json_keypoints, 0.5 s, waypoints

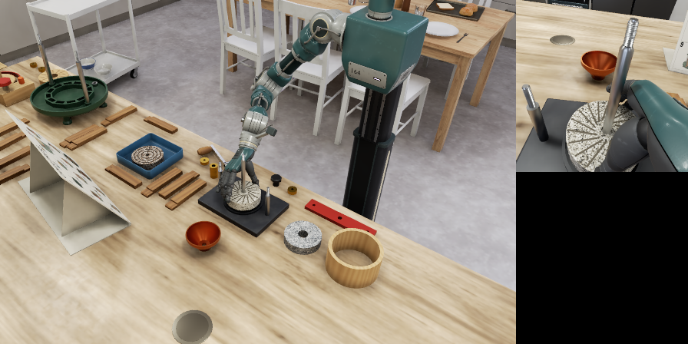R 538 -115 62, 21 48 -85, 97 -21 12, 96, tips -2 -9 121, 23 120 117, 3 107 126, -16 105 122, -33 115 94. Base. Camera 1364 599 1020, -61 -49 -63, -64 77 2
{"arm": {"points": [512.5, -173.1, 163.8, 481.2, -103.0, 54.9, 593.9, -126.9, 68.8], "thumb": [-1.7, -9.5, 120.8], "index": [22.6, 120.0, 117.3], "middle": [3.4, 107.2, 125.9], "ring": [-15.7, 104.8, 121.9], "little": [-33.4, 115.1, 94.3]}, "base": [0.0, 0.0, 0.000]}

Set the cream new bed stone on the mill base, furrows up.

{"arm": {"points": [513.4, -172.6, 154.5, 483.9, -102.9, 45.6, 593.4, -126.2, 59.5], "thumb": [-1.2, 24.1, 125.0], "index": [22.6, 120.5, 117.8], "middle": [3.7, 87.6, 126.9], "ring": [-13.1, 86.0, 124.8], "little": [-33.4, 115.5, 94.2]}}
